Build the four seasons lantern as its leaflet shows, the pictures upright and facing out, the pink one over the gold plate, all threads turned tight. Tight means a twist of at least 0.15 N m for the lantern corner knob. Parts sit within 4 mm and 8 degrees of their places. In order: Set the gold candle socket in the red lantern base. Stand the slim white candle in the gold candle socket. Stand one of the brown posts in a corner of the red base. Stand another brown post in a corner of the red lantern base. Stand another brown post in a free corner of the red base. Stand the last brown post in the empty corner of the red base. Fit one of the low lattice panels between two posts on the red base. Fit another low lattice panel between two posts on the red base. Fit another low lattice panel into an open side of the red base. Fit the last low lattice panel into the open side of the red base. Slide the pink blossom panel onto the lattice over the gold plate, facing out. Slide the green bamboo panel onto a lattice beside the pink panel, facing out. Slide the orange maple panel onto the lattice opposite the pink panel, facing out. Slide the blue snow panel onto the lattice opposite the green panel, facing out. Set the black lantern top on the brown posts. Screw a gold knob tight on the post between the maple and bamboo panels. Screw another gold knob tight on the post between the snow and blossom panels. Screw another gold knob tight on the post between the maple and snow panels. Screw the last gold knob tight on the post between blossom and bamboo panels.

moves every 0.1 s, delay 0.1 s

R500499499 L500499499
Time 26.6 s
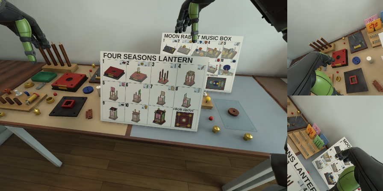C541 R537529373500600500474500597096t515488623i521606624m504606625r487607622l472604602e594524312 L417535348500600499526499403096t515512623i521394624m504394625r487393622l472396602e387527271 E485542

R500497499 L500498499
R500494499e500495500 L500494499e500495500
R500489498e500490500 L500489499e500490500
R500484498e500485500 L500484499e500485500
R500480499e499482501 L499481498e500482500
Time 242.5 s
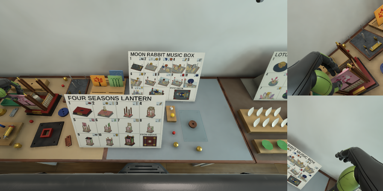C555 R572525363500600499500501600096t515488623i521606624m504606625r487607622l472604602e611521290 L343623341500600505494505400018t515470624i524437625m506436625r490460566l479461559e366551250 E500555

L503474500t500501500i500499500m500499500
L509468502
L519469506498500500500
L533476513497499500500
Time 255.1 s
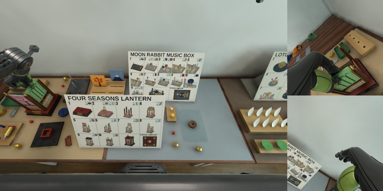C555 R572525362500600499500501600096t515488623i521606624m504606625r487607622l472604602e611521289 L355621352495600500600505492000t515460624i523446625m507446625r490457556l478458551e375554276 E500555

L501508499
L501502498t501489496i500506498m498509495
hold
hold
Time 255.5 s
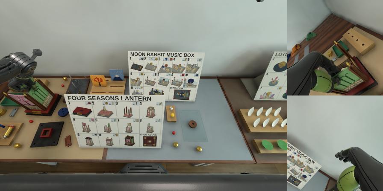C555 R572524362500600499500501600096t515488623i521606624m504606625r487607622l472604602e611521290 L355624353495600500600505492000t515460624i524446625m506446625r490457556l478458551e375555277 E500555

Lt501488496m500507496
hold
Lt500494498i499503499m500504498
Lt499500500i499500500m499500500
Lt500502500i500498500m499498500
Lt500504500i500496500m499496500
Lt500508500i501491500m500492500r500501502l500501501
Li500492500r500502504l501503503
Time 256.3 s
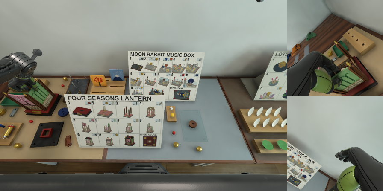C555 R572524362500600499500501600096t515488623i521606624m504606625r487607622l472604602e611521289 L355624352495600500600505492006t515464624i524443625m505443625r490457556l478458551e375555277 E500555

Lt500504500i500495500m501495500r500501503l501502505
Li499499500r500501506
Ll500500502
Lr500501505l500500502
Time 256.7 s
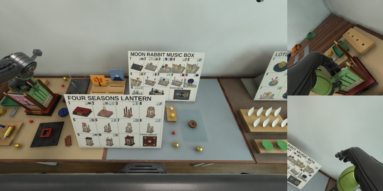C555 R572524362500600499500501600096t515488623i521606624m504606625r487607622l472604602e611521290 L355624352495600500600505492018t515469624i524436626m506437625r490459562l479461556e375555277 E500555

Lr500500502
Lr500500502l501500502
hold
L501490499l500500502
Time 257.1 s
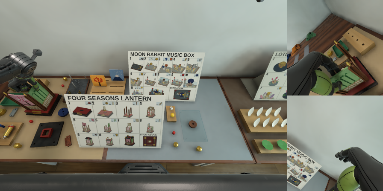C555 R572524362500600499500501600096t515488623i521606624m504606625r487607622l472604602e611521289 L355624352495600500600505492018t515470624i524437626m506437625r490460566l479461558e375555277 E500555

L501474499
L505467499l500500501
L513472499
L522477499
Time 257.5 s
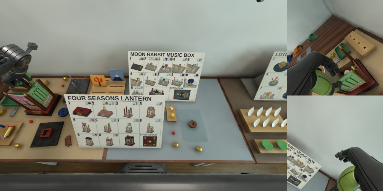C555 R572524362500600499500501600096t515488623i521606624m504606625r487607622l472604602e611521290 L358614352495600500600505492018t515470624i524437626m506437625r490460566l478461559e374552276 E500555

L527477499
L529478499
L527479499
L525482499e504492509
